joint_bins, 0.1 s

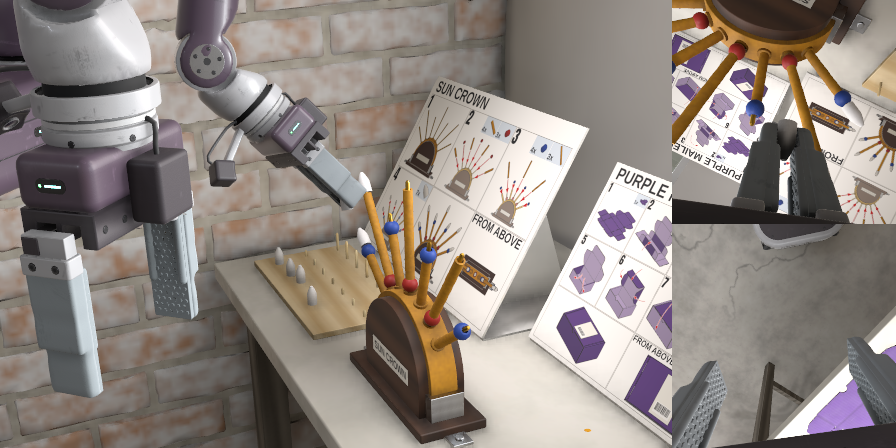R joints -17 20 17 127 0 16 17, 334 -104 1074, 0 0 -100, 0 100 0, 94. L joints 69 16 69 107 -34 -52 14, 260 428 989, 60 31 -74, -69 67 -28, 13. Torso joints 872. Base. Camera 653 -516 1317, -37 86 -34, 92 38 -5

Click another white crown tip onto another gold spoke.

128 128 128 128 128 128 128 255 119 130 124 124 130 131 133 19 128 128 128 128
